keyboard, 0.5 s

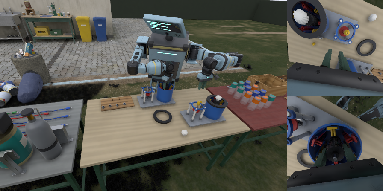R 239 675 1068, 0 100 0, 60 0 80, 49. L 480 561 889, 0 100 0, -95 0 -33, 23. Base. Camera 833, 3 59 80, 100 -4 0

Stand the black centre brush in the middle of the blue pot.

R> e60 x4
